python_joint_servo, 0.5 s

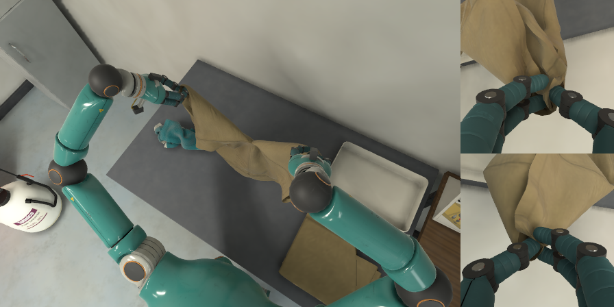R joints 155 65 -70 99 100 -99 -27, 478 -99 480, 63 9 -77, -14 99 0, 0, tips 0 -5 144, 12 4 147, -12 6 146. L joints 153 89 -82 84 -64 89 92, 533 290 476, 53 -34 -78, 55 83 1, 0, tips 0 19 143, 12 3 145, -12 3 143. Torso joints 394. Base. Camera 171 -95 1170, 32 24 -92, 40 -91 -10
right.servo_j([2.705, 1.141, -1.214, 1.736, 1.746, -1.729, -0.472])
right.gripper.move(0.000)
right.move_thumb(0.000, -0.005, 0.144)
right.move_index(0.012, 0.004, 0.147)
right.move_middle(-0.012, 0.006, 0.146)
left.servo_j([2.666, 1.562, -1.423, 1.469, -1.122, 1.554, 1.609])
left.gripper.move(0.000)
left.move_thumb(0.000, 0.019, 0.143)
left.move_index(0.012, 0.003, 0.145)
left.move_middle(-0.012, 0.003, 0.143)
torso.move(0.394)
base.move(0.000, 0.000, 0.000)

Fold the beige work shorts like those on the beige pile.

right.servo_j([2.721, 1.167, -1.191, 1.767, 1.687, -1.706, -0.491])
right.move_thumb(0.000, 0.022, 0.126)
right.move_index(0.012, -0.020, 0.132)
right.move_middle(-0.012, -0.017, 0.133)
left.servo_j([2.676, 1.598, -1.401, 1.495, -1.161, 1.486, 1.671])
left.move_thumb(0.000, -0.006, 0.131)
left.move_index(0.012, 0.023, 0.133)
left.move_middle(-0.012, 0.018, 0.134)
